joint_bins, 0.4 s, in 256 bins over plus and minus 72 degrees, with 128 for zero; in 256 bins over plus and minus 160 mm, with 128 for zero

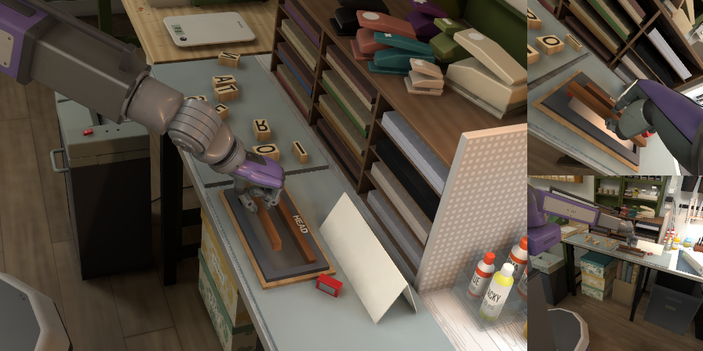R joints 46 73 134 33 -42 -57, 582 -437 824, 6 -6 -100, 99 -16 7, 0, tips 17 38 122, 16 62 122, 7 33 70, -8 28 64, -17 31 57. Torso joints 698. Base. Camera 75 -1214 1613, 43 66 -61, 87 -49 8

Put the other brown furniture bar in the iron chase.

130 128 136 129 127 125 0 128 128 128 128 128 128 128 128 128 128 128 128 128 128 128 128 128 128 128
